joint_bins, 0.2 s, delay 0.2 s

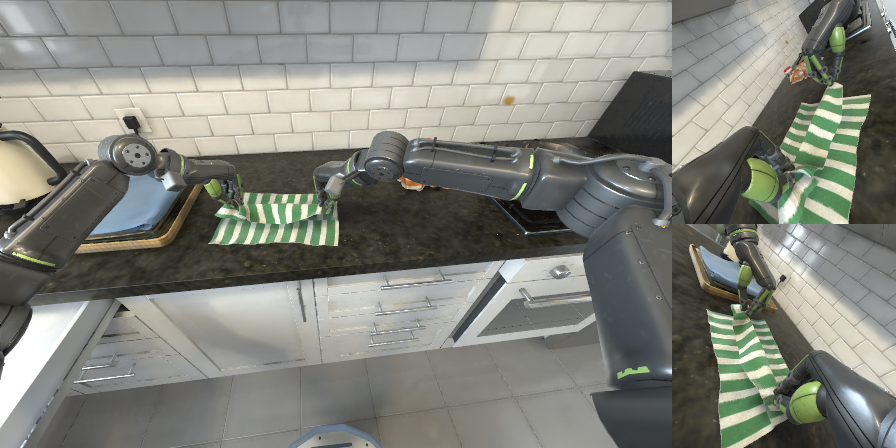R joints 99 33 -96 96 71 -43 34, 572 -21 1005, 18 14 -97, 75 63 22, 0, tips 16 42 124, 21 51 126, 4 52 126, -12 47 122, -27 49 109. L joints 70 45 -50 84 85 -65 -17, 602 198 1002, 14 -15 -98, -67 71 -21, 0, tips 16 -38 124, 21 -51 126, 6 -48 125, -13 -47 122, -28 -49 110. Torso joints 381. Base. Head -5 42. Camera 107 -6 1356, 74 -7 -67, -9 -100 0

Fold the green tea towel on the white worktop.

129 127 131 123 130 130 125 1 128 128 128 128 128 128 128 128 128 128 128 128 128 128 128 131 125 130 122 128 131 126 0 128 128 128 128 128 128 128 128 128 128 128 128 128 128 128 128 128 128 128 128 128
